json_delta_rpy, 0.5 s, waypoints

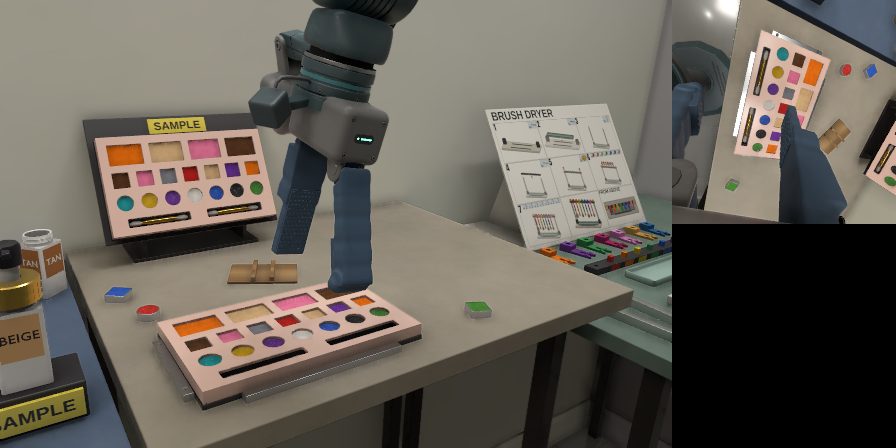R 431 -75 113, 23 9 -97, 90 -41 17, 86. Base. Camera 132 315 291, 51 -80 -31, -84 -55 2

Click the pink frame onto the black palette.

{"arm": {"position": {"x": -13.0, "y": 6.3, "z": 45.8}, "rotation": {"roll": 0.7, "pitch": 0.2, "yaw": 0.6}}, "base": {"forward": 0.0, "left": -0.1, "turn_left": 0.0}}
